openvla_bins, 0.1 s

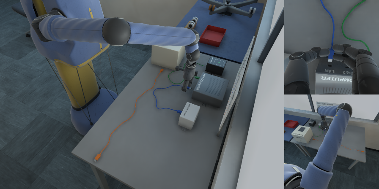R 284 -45 1311, 1 67 74, 41 -68 61, 7, tips 0 -16 158, 15 11 160, -15 14 160. Base. Camera 976, -1 -68 -73

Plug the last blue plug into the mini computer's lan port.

128 128 128 128 128 128 0 128 128 128 128 128 128 128 128 128 128 128 128
